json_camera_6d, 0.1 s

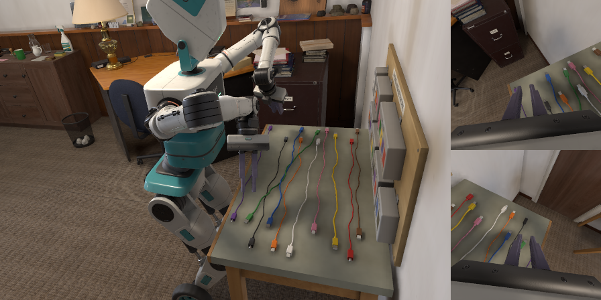R 72 119 1039, 1 100 -6, -100 1 2, 21. L 234 -178 1490, 35 40 85, 83 28 -48, 21. Base. Camera 769, -11 -85 -52
{"right": {"position": [0.072, 0.119, 1.039], "rotation": [-0.020, -0.060, -0.998, -1.000, 0.009, 0.019], "gripper": 0.021}, "left": {"position": [0.234, -0.178, 1.490], "rotation": [0.430, -0.873, 0.231, 0.832, 0.283, -0.477], "gripper": 0.021}, "base": [0.000, 0.000, 0.000]}

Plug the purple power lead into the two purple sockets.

{"right": {"position": [0.046, 0.124, 1.047], "rotation": [-0.155, -0.112, -0.982, -0.987, -0.036, 0.159], "gripper": 0.021}, "left": {"position": [0.217, -0.182, 1.513], "rotation": [0.292, -0.925, 0.242, 0.901, 0.182, -0.394], "gripper": 0.021}, "base": [0.000, 0.000, 0.000]}
